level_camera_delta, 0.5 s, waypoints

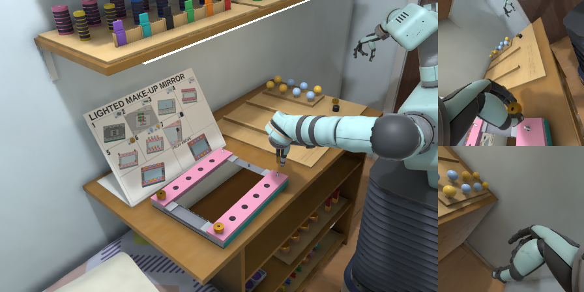R 604 616 1562, -1 100 0, -73 0 68, 34, tips 15 6 105, 18 73 105, 4 32 88. L 159 676 914, 0 100 2, -7 2 -100, 21, tips 14 -23 104, 18 -56 105, 4 -57 105. Base. Camera 754, -3 56 83, 100 5 0

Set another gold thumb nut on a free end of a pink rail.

R500501501500500500500t500500500i500499500m500500500 L488512481498497500485t501486496i500509497m500505498 B500500500
